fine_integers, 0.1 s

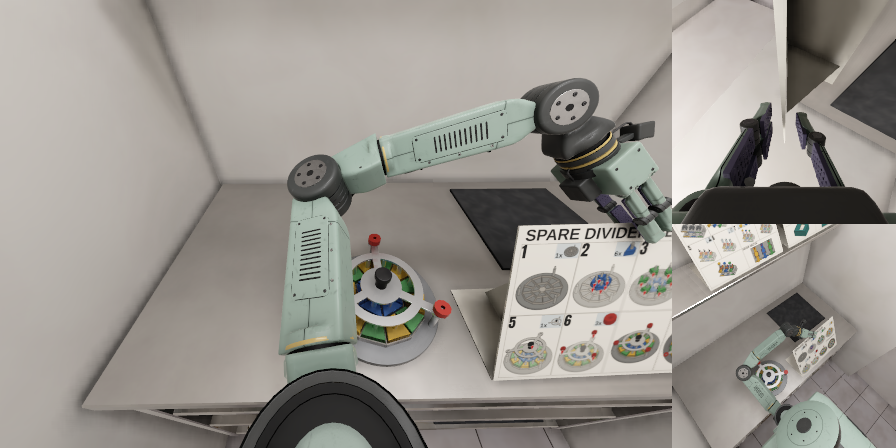R 493 -497 265, -35 -72 -59, 86 0 -51, 30. Base. Camera 239 -2 510, 73 -2 -68, -2 -100 0
49260,-49694,26500,16402,20789,-13046,2998,0,0,0

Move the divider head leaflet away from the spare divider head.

50627,-46926,28800,16424,20793,-13048,2999,0,9,3
